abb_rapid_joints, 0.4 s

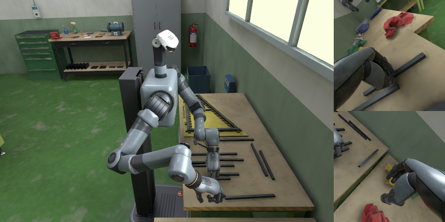R joints -37 35 54 133 79 -82 -21, 300 -517 177, 5 1 -100, 98 18 5, 41, tips 17 18 124, 26 76 125, 6 76 125, -13 41 66. L joints 37 5 -75 99 33 -59 6, 325 -257 17, 0 -6 -100, -10 99 -6, 6, tips 16 -36 123, 24 -58 124, 6 -58 124, -13 -41 64. Torso joints 706. Base. Camera 231 -1091 909, -12 85 -51, 99 12 -4
T_ROB_R: MoveAbsJ [-37.4,35.5,54.5,133.0,78.6,-82.4,-21.4], vmax, fine, tool0;
T_ROB_R: g_MoveTo 41.3;
T_ROB_R: Set_thumb [16.6,17.9,123.8];
T_ROB_R: Set_index [26.2,75.7,124.6];
T_ROB_R: Set_middle [5.6,75.6,124.9];
T_ROB_R: Set_ring [-13.1,40.6,66.2];
T_ROB_L: MoveAbsJ [36.8,4.7,-74.5,98.8,32.6,-58.6,6.5], vmax, fine, tool0;
T_ROB_L: g_MoveTo 5.6;
T_ROB_L: Set_thumb [16.1,-35.8,122.8];
T_ROB_L: Set_index [24.5,-57.9,124.3];
T_ROB_L: Set_middle [5.6,-57.9,123.7];
T_ROB_L: Set_ring [-13.2,-40.5,63.9];
Set_torso [706.0];
Set_base [0.0,0.0,0.0];

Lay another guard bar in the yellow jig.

T_ROB_R: MoveAbsJ [-37.4,35.4,54.5,133.2,78.6,-82.5,-21.4], vmax, fine, tool0;
T_ROB_R: g_MoveTo 41.5;
T_ROB_R: Set_thumb [16.5,17.4,123.0];
T_ROB_R: Set_index [25.8,76.4,124.6];
T_ROB_R: Set_ring [-13.3,40.6,66.3];
T_ROB_L: MoveAbsJ [37.1,4.9,-74.0,99.9,32.7,-59.6,6.8], vmax, fine, tool0;
T_ROB_L: g_MoveTo 0.0;
T_ROB_L: Set_thumb [21.6,-71.5,104.4];
T_ROB_L: Set_index [23.5,-39.9,116.2];
T_ROB_L: Set_middle [5.6,-42.8,115.2];
T_ROB_L: Set_ring [-13.2,-40.6,59.5];
